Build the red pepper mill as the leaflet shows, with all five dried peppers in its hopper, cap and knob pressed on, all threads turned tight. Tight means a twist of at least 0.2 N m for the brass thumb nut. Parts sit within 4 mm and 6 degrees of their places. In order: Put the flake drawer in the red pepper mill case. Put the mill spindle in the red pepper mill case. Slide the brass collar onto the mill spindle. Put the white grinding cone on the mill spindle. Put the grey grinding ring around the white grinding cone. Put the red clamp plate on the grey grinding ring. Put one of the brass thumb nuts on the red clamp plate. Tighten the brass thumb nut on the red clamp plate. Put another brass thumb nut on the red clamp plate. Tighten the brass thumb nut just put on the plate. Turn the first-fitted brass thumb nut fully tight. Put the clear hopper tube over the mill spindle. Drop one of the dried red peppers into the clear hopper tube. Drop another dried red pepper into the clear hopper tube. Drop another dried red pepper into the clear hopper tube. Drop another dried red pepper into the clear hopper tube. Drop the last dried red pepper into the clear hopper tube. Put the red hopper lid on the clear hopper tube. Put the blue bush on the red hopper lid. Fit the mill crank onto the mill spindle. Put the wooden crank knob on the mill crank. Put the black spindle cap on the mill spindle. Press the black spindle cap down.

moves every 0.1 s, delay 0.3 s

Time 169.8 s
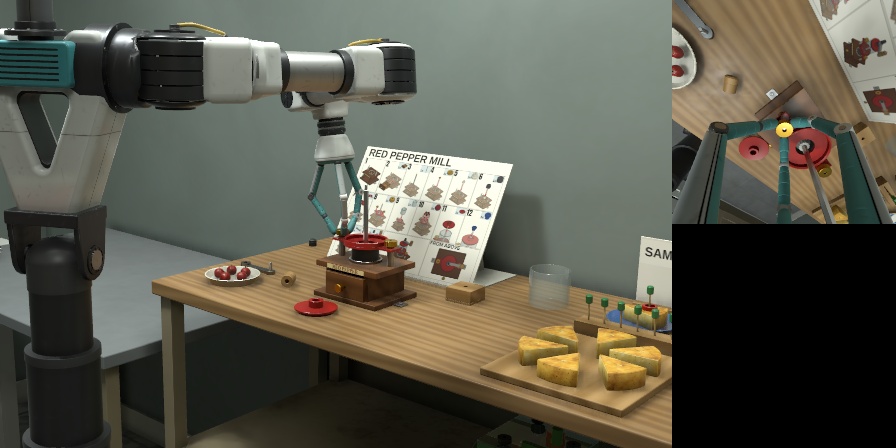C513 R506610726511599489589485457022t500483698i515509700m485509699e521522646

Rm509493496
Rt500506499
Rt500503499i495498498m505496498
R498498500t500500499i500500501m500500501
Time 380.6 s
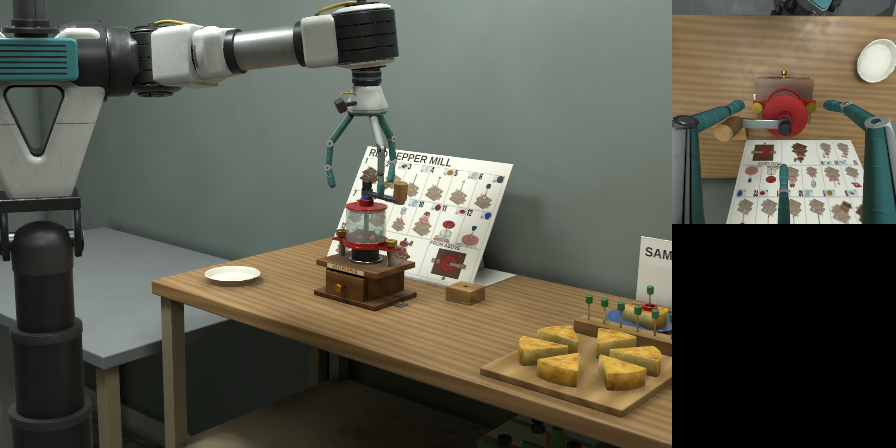C513 R518583715503600504469497595135t500427699i564537700m436537700e510506619

R498560501e505508514
R498562500e505510514
R498555499e505511514
R498542499e504508511
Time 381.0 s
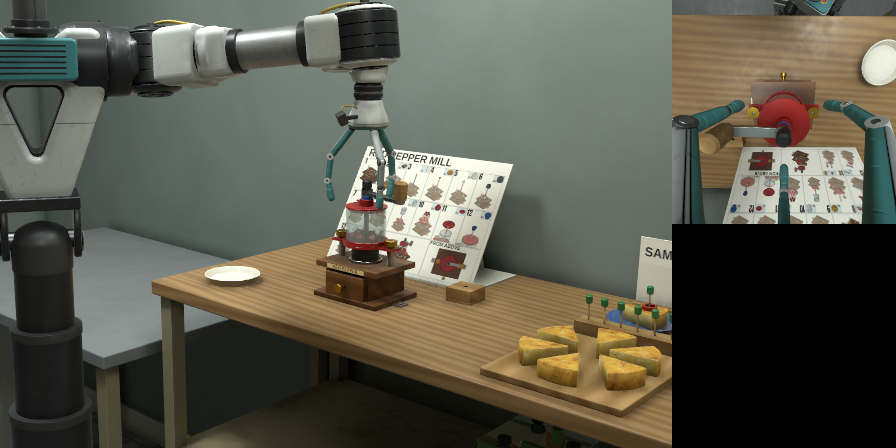C513 R518592715500600500469500595135t500426699i564537700m436537700e512506623

R498529500e503505509
R498520499e502505507
R499515500
R499514500
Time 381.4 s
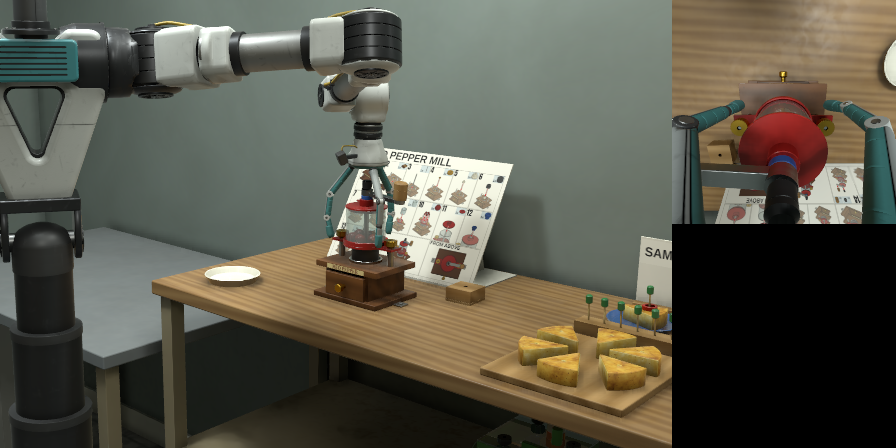C513 R518611715500600500469500595135t500426699i564537700m436537700e513509627

R499514500
R498517499
R499519499
hold
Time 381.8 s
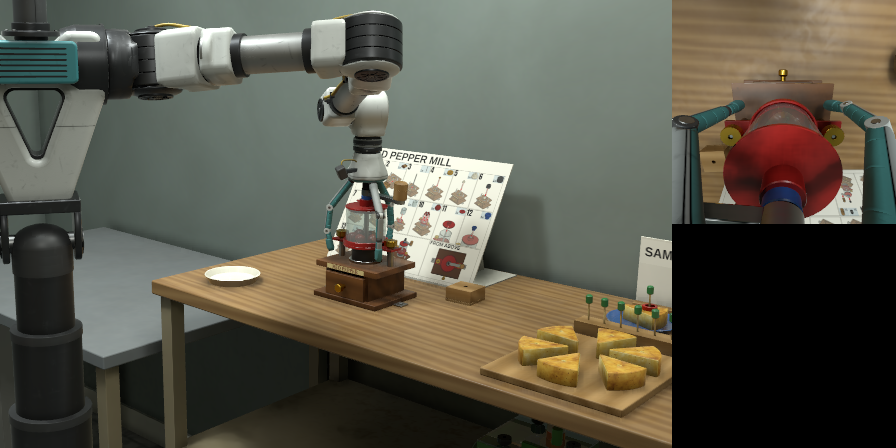C513 R518617716500600501469499595135t500426699i564537700m436537700e513510629

hold
hold
R500505499
R500491499
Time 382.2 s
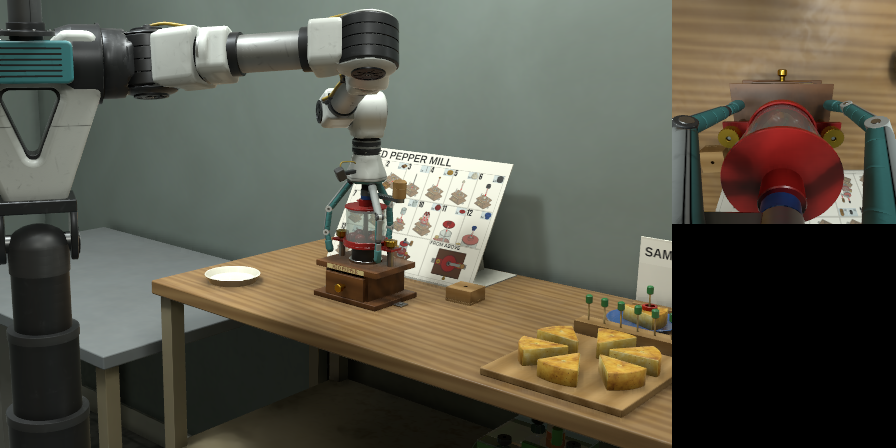C513 R518618716500600501469499595135t500426699i564537700m436537700e514510630

R500470500e497494489
R499449500e496494487
R497433499e495492484
R495428498e495490486
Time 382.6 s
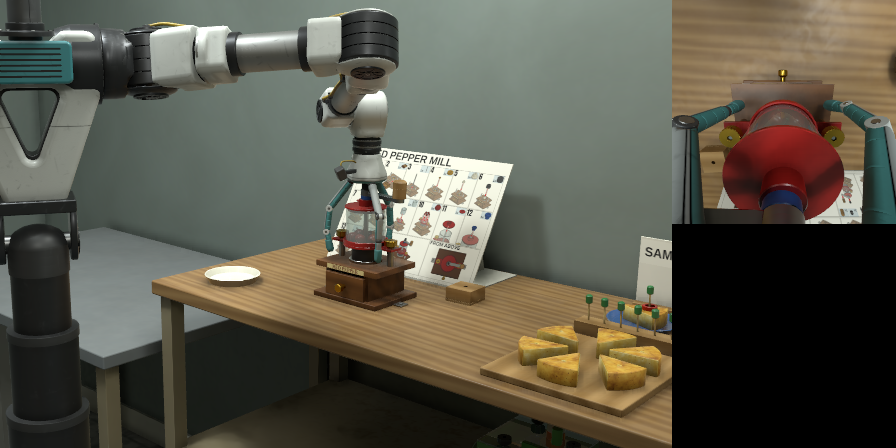C513 R518617715500600500469500595135t500426699i564537700m436537700e514510630

R495428498e496490491
R497429499e498493497
R498430500e499493500
R499432500e500493504
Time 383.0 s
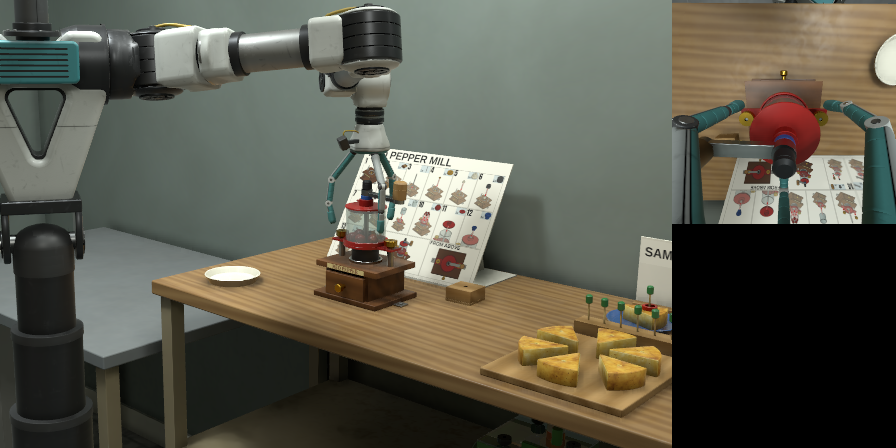C513 R518599716500600501469499595135t500426699i564537700m436537700e512507624

R499441500e500492504
R498452500e501495506
R498467500
R498479500
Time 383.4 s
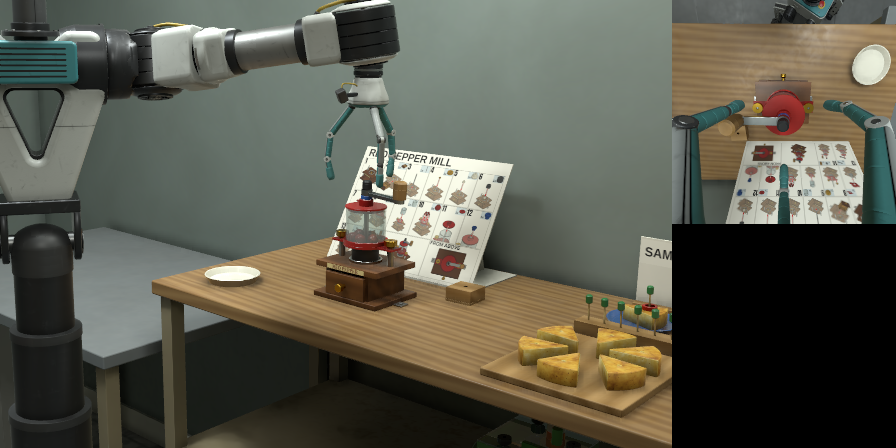C513 R518576715500600501469499595135t500426699i564537700m436537700e511504622

R499488500
R499493500
hold
hold
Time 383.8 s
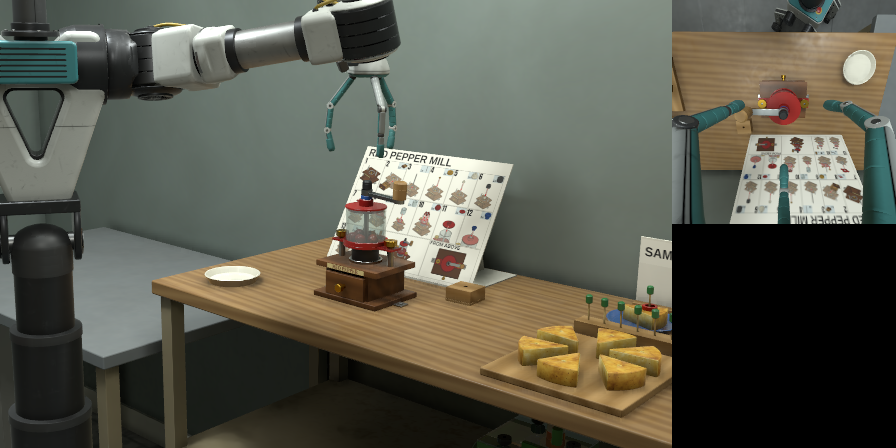C513 R518563715500600501469499595135t500426699i564537700m436537700e511502623

hold
hold
hold
hold
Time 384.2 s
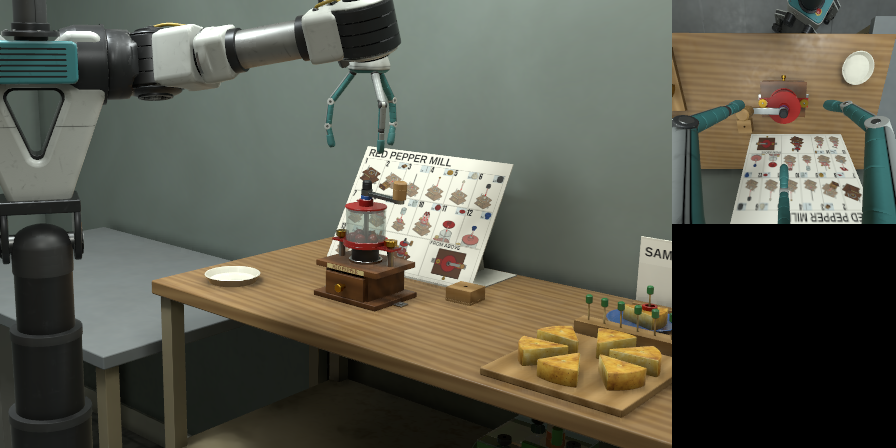C513 R518562715500600500469500595135t500426699i564537700m436537700e511502623

hold
R498498500
hold
hold
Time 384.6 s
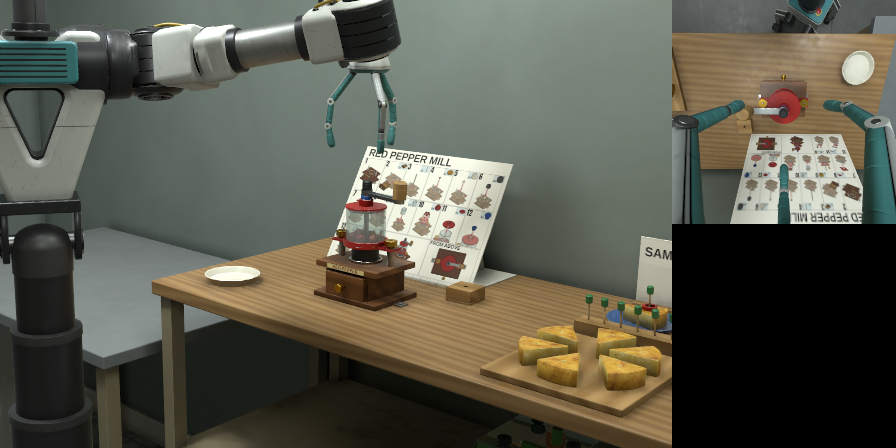C513 R518562715500600500469500595135t500426699i564537700m436537700e511502623

hold
hold
hold
hold
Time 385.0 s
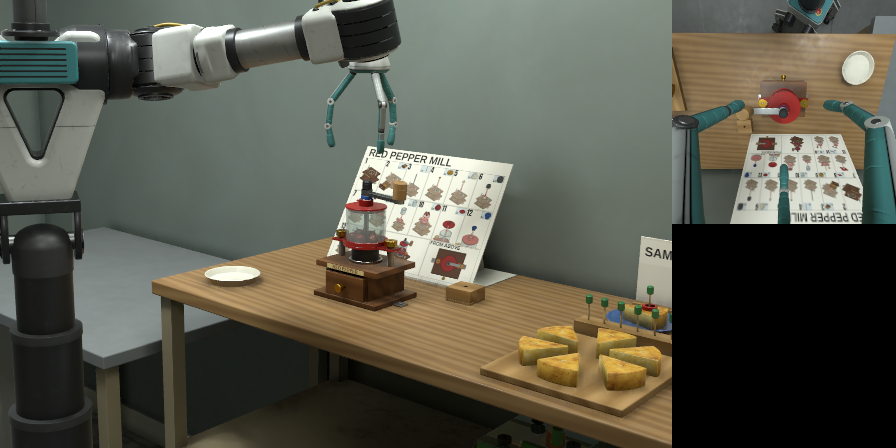C513 R518562715500600500469500595135t500426699i564537700m436537700e511502623

done
